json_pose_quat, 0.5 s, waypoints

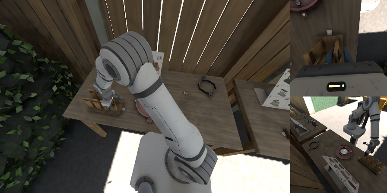R 303 468 110, 0 1 -100, -100 -4 0, 32. Base. Camera -8 166 784, 54 12 -83, 22 -98 0
{"arm": {"position": [0.303, 0.468, 0.110], "rotation": [0.003, -0.721, 0.693, 0.002], "gripper": 0.032}, "base": [0.000, 0.000, 0.000]}

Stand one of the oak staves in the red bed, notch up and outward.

{"arm": {"position": [0.306, 0.468, 0.110], "rotation": [0.003, -0.722, 0.692, 0.001], "gripper": 0.000}}
